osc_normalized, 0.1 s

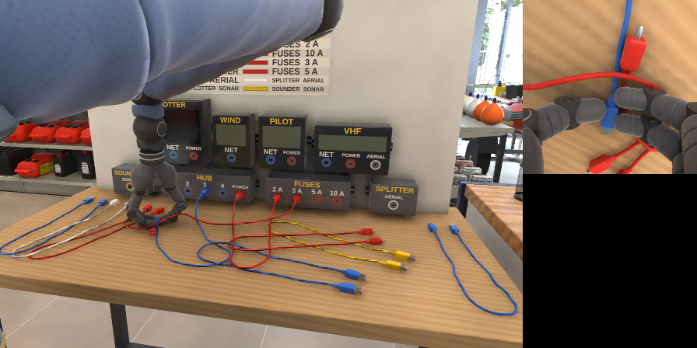R 722 -23 5, 8 5 -100, -55 84 0, 8, tips 0 -16 158, 15 13 158, -15 16 160. Base. Camera -103 -538 413, 93 26 -28, 27 -96 0

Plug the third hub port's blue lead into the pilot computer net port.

[0.002, 0.001, 0.005, 0.000, 0.000, 0.000, 1.00, 0.000, 0.000, 0.000, 0.000, 0.000, 0.000, 0.000, 0.000, 0.000, 0.000, 0.000, 0.000]
